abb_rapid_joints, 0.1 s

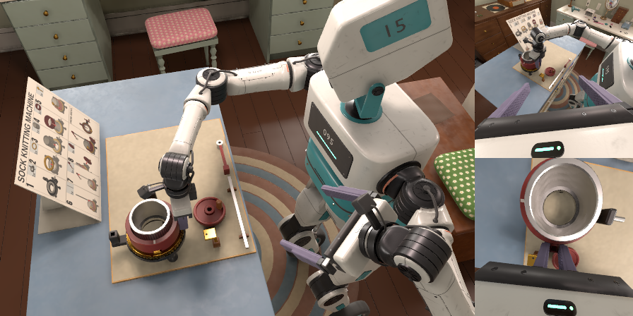R joints 93 13 -89 70 -90 91 65, 549 -52 98, 5 -1 -100, -14 -99 0, 19. L joints 91 71 -31 107 -46 97 4, 338 228 430, 22 -73 -64, -86 -45 22, 128. Torso joints 362. Base. Camera 612 559 1161, -22 -57 -79, -93 38 -2
T_ROB_R: MoveAbsJ [92.8,12.9,-88.8,69.8,-90.5,91.5,65.1], vmax, fine, tool0;
T_ROB_R: g_MoveTo 19.0;
T_ROB_L: MoveAbsJ [90.6,71.0,-31.3,106.8,-45.9,97.2,3.6], vmax, fine, tool0;
T_ROB_L: g_MoveTo 128.0;
Set_torso [362.2];
Set_base [0.0,0.0,0.0];

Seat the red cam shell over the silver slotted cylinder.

T_ROB_R: MoveAbsJ [92.7,13.5,-89.2,71.6,-91.5,90.6,66.3], vmax, fine, tool0;
T_ROB_R: g_MoveTo 0.0;
T_ROB_L: MoveAbsJ [90.5,71.2,-31.2,106.9,-45.8,97.1,3.5], vmax, fine, tool0;
